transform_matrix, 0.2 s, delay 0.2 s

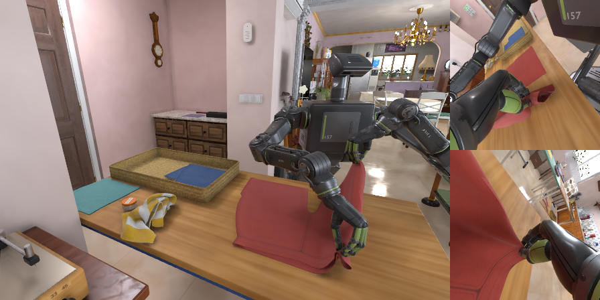R 667 -178 876, 26 -15 -95, 46 89 -1, 2, tips 14 38 125, 20 55 125, 2 54 127, -13 48 121, -27 50 109. L 319 -10 995, 0 0 -100, 29 96 0, 0, tips 14 -38 125, 22 -52 126, 3 -55 126, -13 -48 122, -28 -49 109. Base. Camera 1161 -435 1295, -95 -9 -31, -9 100 -1
right matrix: -0.848 0.459 0.264 0.667 0.435 0.888 -0.148 -0.178 -0.303 -0.011 -0.953 0.876; gripper: 0.002; thumb: 0.014 0.038 0.125; index: 0.020 0.055 0.125; middle: 0.002 0.054 0.127; ring: -0.013 0.048 0.121; little: -0.027 0.050 0.109
left matrix: -0.959 0.285 -0.005 0.319 0.285 0.959 -0.002 -0.010 0.004 -0.003 -1.000 0.995; gripper: 0.000; thumb: 0.014 -0.038 0.125; index: 0.022 -0.052 0.126; middle: 0.003 -0.055 0.126; ring: -0.013 -0.048 0.122; little: -0.028 -0.049 0.109
base: 0.000 0.000 0.000

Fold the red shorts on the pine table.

right matrix: -0.848 0.459 0.265 0.666 0.435 0.888 -0.148 -0.179 -0.304 -0.011 -0.953 0.877; gripper: 0.000; thumb: 0.019 0.071 0.108; index: 0.020 0.041 0.119; middle: 0.005 0.041 0.121; ring: -0.012 0.049 0.121
left matrix: -0.958 0.285 -0.006 0.318 0.285 0.958 0.007 -0.011 0.008 0.005 -1.000 0.995; thumb: 0.019 -0.072 0.108; index: 0.019 -0.034 0.117; middle: 0.004 -0.045 0.121; ring: -0.012 -0.047 0.122; little: -0.028 -0.050 0.109
base: -0.026 -0.063 0.002
